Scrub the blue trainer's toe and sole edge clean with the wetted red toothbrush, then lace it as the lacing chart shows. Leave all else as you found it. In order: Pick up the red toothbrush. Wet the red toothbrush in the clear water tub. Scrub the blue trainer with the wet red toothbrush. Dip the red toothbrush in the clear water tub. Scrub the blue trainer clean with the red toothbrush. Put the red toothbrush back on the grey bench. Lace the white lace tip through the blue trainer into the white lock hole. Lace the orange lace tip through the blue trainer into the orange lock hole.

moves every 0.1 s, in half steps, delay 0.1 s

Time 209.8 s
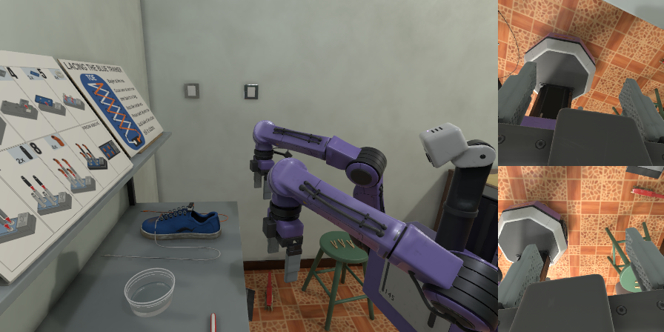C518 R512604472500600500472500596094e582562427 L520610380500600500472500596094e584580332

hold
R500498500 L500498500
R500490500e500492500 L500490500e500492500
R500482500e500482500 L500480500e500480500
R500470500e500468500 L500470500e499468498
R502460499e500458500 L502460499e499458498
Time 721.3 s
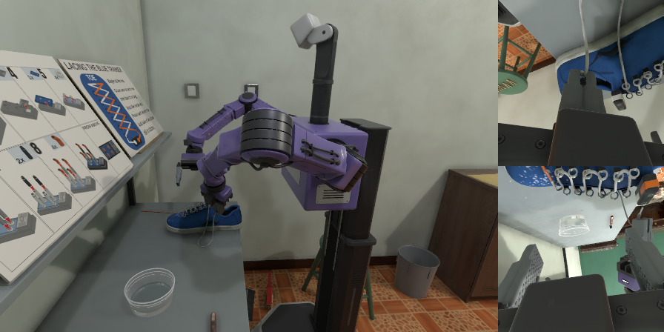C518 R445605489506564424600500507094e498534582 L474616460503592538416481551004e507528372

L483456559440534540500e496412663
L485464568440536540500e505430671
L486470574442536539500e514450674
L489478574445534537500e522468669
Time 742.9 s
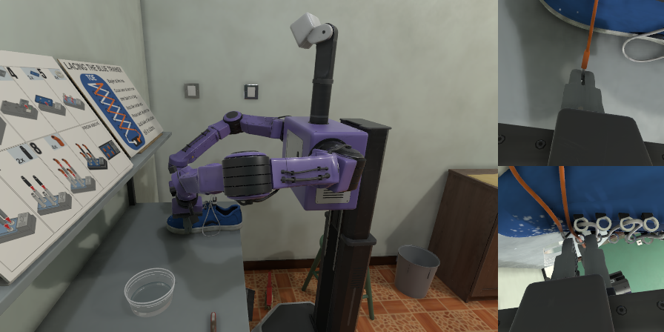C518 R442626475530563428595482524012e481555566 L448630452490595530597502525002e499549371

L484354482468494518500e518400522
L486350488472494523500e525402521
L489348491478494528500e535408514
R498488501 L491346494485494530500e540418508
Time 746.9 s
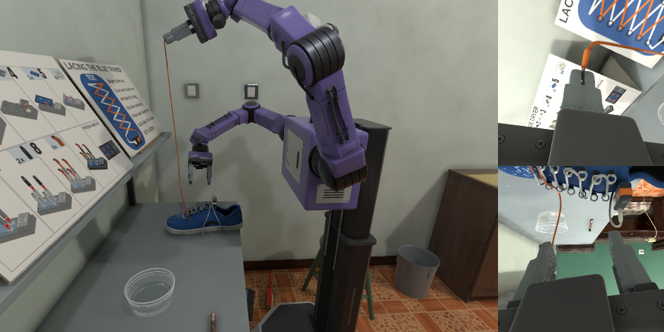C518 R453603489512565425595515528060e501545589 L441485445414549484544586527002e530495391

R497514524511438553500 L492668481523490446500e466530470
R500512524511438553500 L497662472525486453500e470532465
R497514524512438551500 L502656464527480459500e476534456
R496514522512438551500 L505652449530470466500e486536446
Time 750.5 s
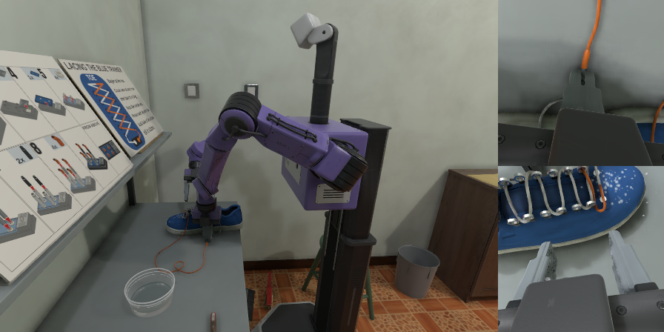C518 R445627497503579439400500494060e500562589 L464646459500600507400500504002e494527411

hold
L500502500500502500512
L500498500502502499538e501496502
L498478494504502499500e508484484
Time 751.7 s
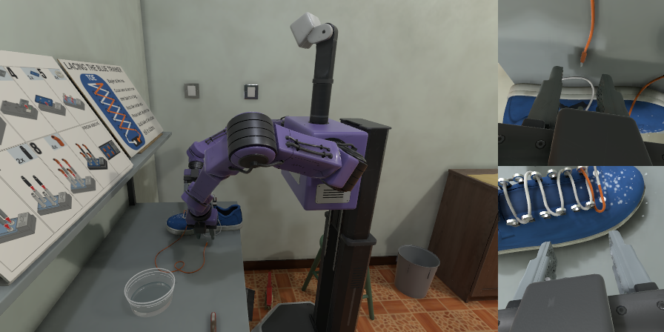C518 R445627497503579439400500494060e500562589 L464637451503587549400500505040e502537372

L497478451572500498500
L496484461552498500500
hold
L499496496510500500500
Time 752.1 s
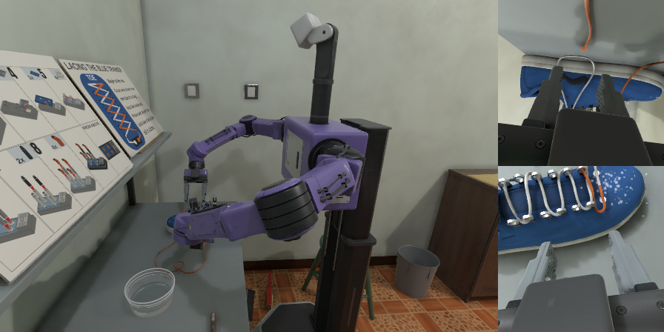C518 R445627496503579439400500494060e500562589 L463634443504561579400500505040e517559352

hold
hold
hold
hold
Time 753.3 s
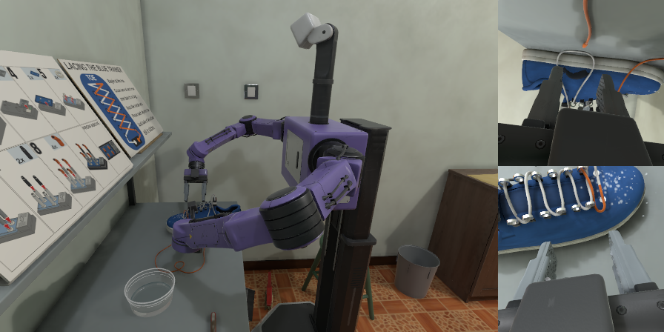C518 R445627497503579439400500494060e500562589 L463633443504557582400500505040e518561351

hold
hold
hold
hold
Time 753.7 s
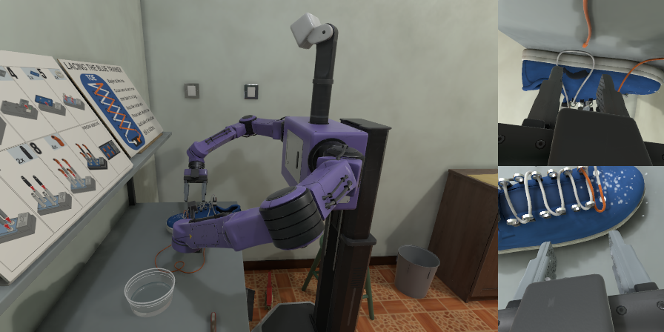C518 R445627497503579439400500494060e500562589 L463633443504557582400500505040e518561351

hold
hold
hold
hold
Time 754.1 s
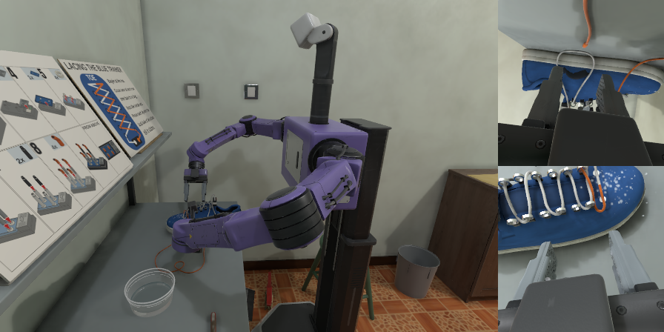C518 R445627497503579439400500494060e500562589 L463633443504557582400500505040e518561351

hold
hold
hold
hold
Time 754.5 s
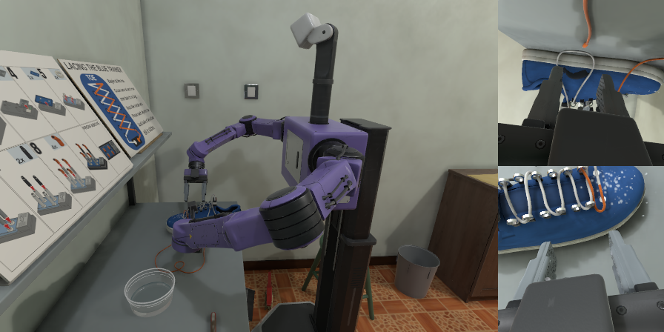C518 R445627497503579439400500494060e500562589 L463633443504557582400500505040e518561351

hold
hold
hold
hold
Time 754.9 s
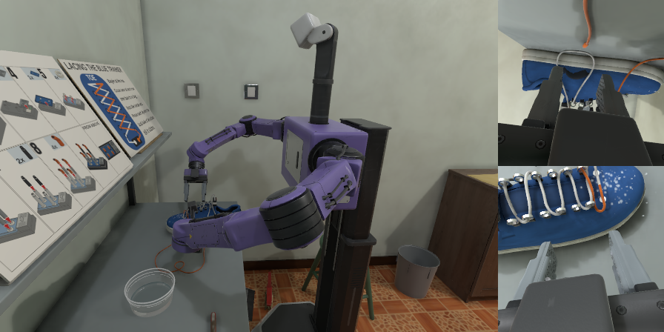C518 R445627497503579439400500494060e500562589 L463633443504557582400500505040e518561351

hold
hold
hold
hold
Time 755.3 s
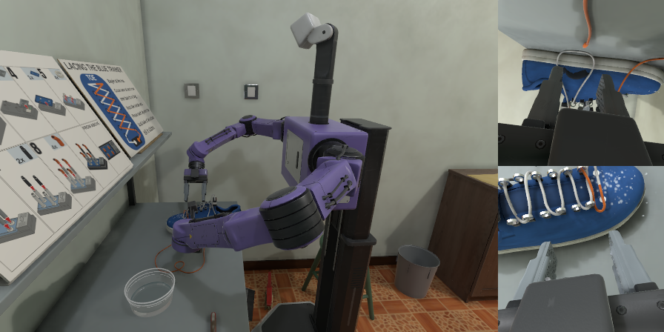C518 R445627497503579439400500494060e500562589 L463633443504557582400500505040e518561351

hold
hold
hold
hold
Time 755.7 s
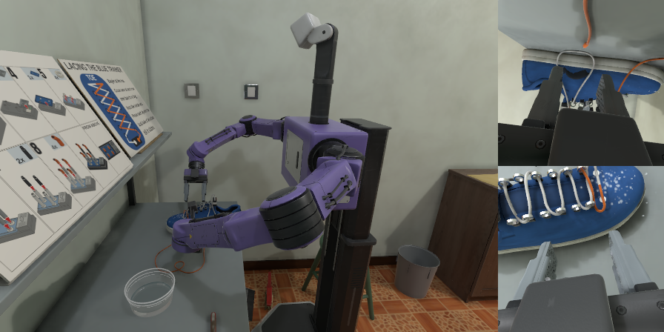C518 R445627497503579439400500494060e500562589 L463633443504557582400500505040e518561351

hold
hold
hold
hold
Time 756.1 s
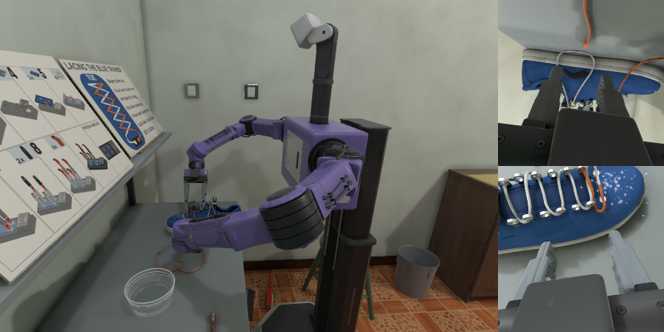C518 R445627497503579439400500494060e500562589 L463633443504557582400500505040e518561351

hold
L500518520509502499474
L498534538518506497500
L501546549523508498500
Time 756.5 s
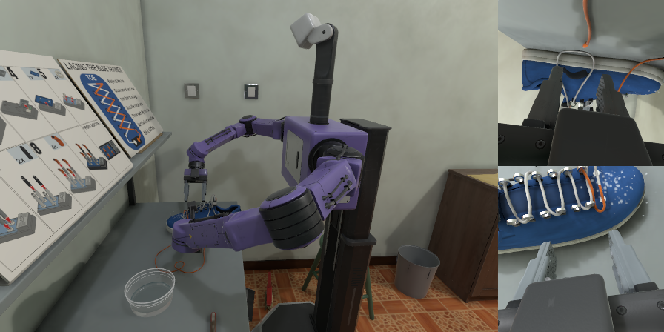C518 R445627497503579439400500494060e500562589 L463634443504556582400500505037e518562351

L500544544522508499500
L501534532
L501524519
L501518512503500500500
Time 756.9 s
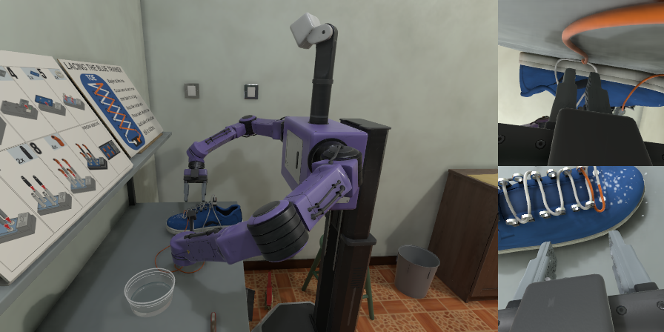C518 R445627497503579439400500494060e500562589 L463641451509546588400500510014e513571356

L499516506
hold
hold
hold
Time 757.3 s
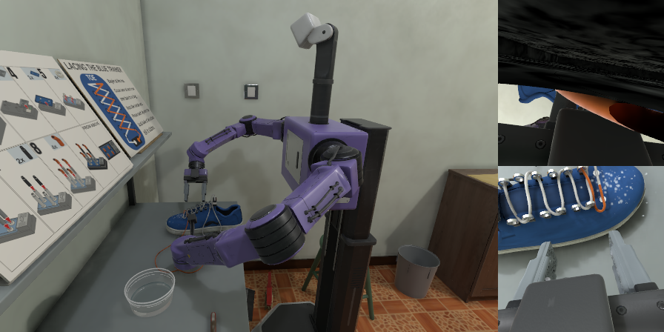C518 R445627497503579439400500494060e500562589 L463644452509545589400500510014e512574358

L500502500500500500486
hold
hold
hold
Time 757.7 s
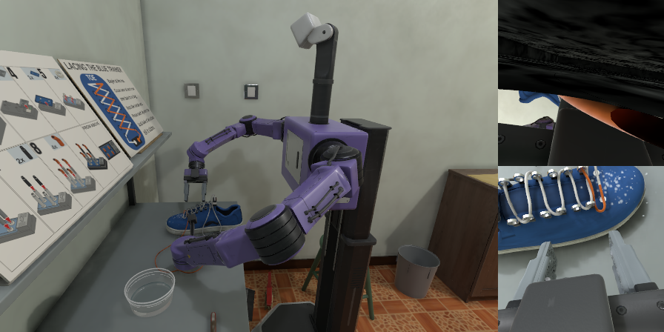C518 R445627497503579439400500494060e500562589 L463644452509545589400500510004e512574358

L501502502493500500500
L500504503484498502500
L500504503481498501500
hold
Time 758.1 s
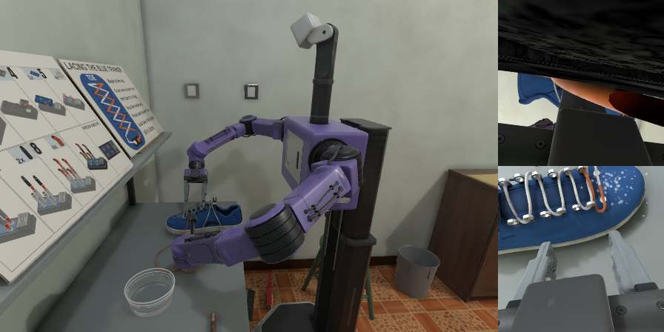C518 R445627497503579439400500494060e500562589 L463644452509547588400500510004e511572358

L500502500493500500500
hold
hold
hold
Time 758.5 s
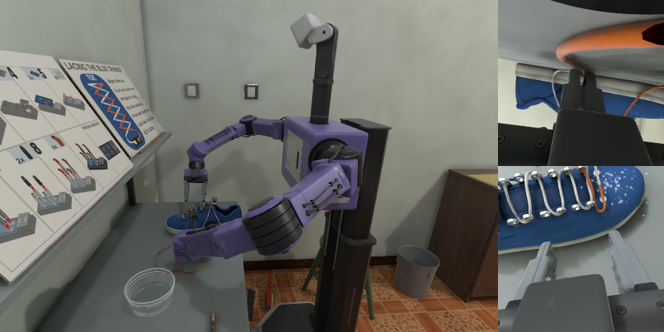C518 R445627497503579439400500494060e500562589 L463644453508552585400500509004e510570358

L500480500e504490495
L497454502497500500500e504476492
L483424510496500501500e496458498
Re500506500 L468410518493500500500e486448508
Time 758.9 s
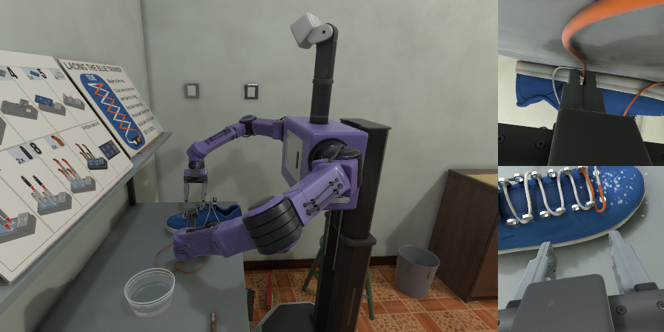C518 R445627497504579439400500494060e500562589 L463641453508553585400500509004e511568357

L451400525491498501500
L445400530491496501500
L444408535492496499500
L450424541492496496500
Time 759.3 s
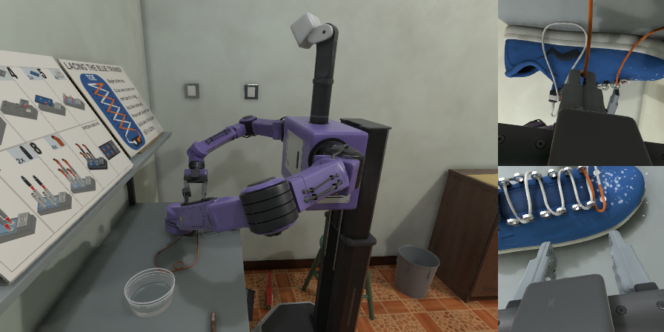C518 R445627497504579439400500494060e500563589 L456625456507557582400500508004e508558359

L461452548494496492500
L469478557495496489500
L478502562494496485500
L482514567493496483500e458500565
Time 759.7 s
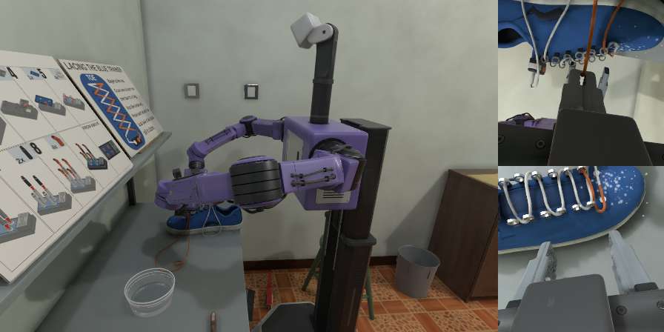C518 R445627497503579439400500494060e500563589 L449616464507560580400505506004e502551367

L485520568493494483500e459508566
L488520565494496485500e463510566
L491516546496496491500e475506547
Le487506524
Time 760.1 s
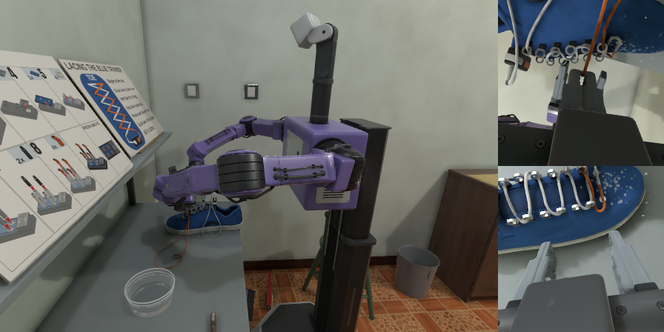C518 R445627497503579439400500494060e500562589 L446618475512562577401515503004e494552379

L497502507499498498500
hold
hold
hold
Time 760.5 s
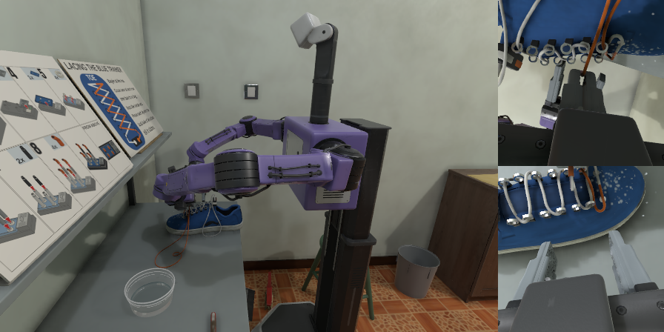C518 R445627497503579439400500494060e500563589 L445619478513563577402517502004e493552382

hold
R500500500500500500460 L501508502
R500500500500500500460 L501516504
R500500500500500500460 L500524507
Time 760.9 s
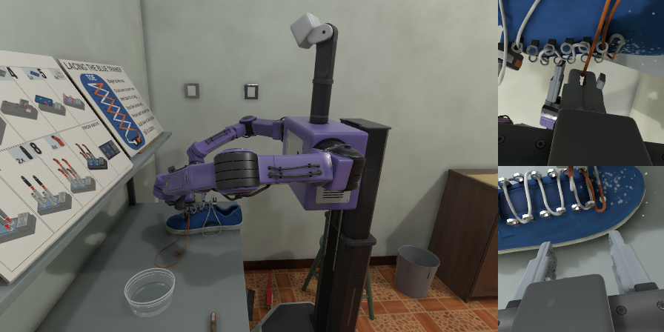C518 R445627497503579439400500494058e500563589 L445619479513563577402517502004e493552382

R500500500500500500485 L500524507
L499520506
R502500499502500499500 L499514506
R503504493514504500500 L500508507
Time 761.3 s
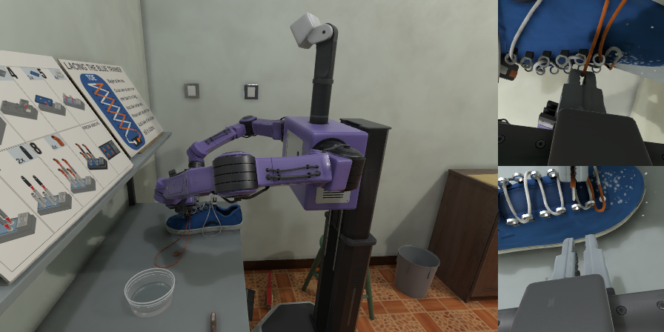C518 R445627497504579439400500494012e500563589 L445623480513563577402517502004e492555383

R503508488527508500500 L501506512
R503508483536510502500 L502504513
R503510483538512502500 L502504513
R501508484534510500500 L500504514
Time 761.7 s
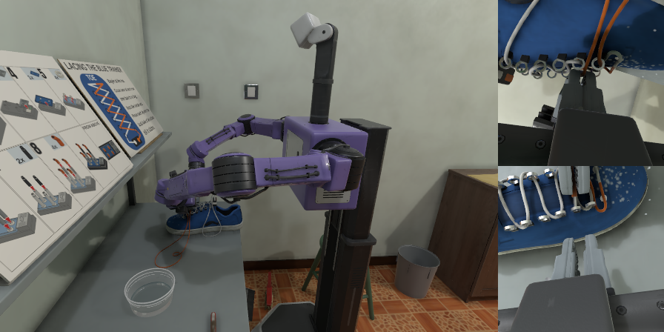C518 R446628495502586448400501497012e496560586 L445625481513563577402517502004e491555385

R502508486527508500500 L502504516
R502508486517506500500 L500502514
R501508487510502500500 L501502512
R501506487 L501500509
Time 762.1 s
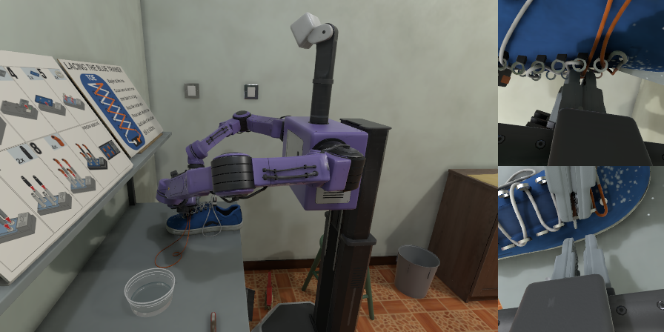C518 R446629493499593464400500503012e491556580 L445625484513563577402517502004e491556387

R501506487 L500502507
R500504490 L501500504
hold
hold
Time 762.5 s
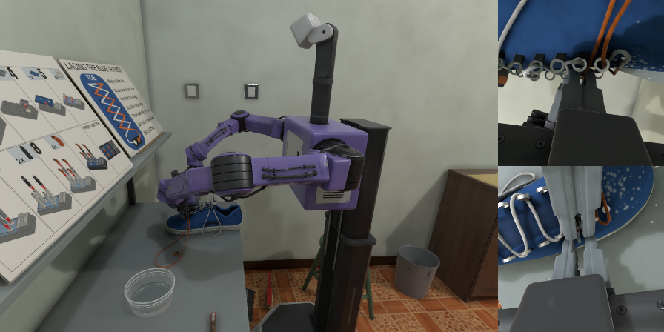C518 R446630490499594466400500503012e489555578 L445626485513563577402517502004e490556387

hold
R500500500500500500488
hold
L502500499500502500500
